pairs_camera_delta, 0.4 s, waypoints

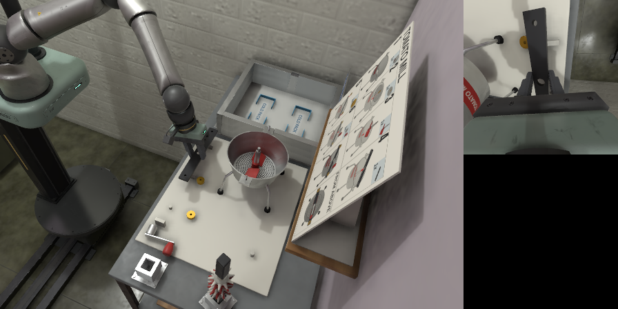R -113 0 1095, 19 70 69, -91 -14 39, 32. Base. Camera 918, 7 -63 -78

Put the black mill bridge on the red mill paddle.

position x=+85 y=-53 z=-122 rotation rx=-1.7 ry=+3.3 rz=-2.2 grip=-32 | base forward=+0 left=+0 turn_left=+0.0
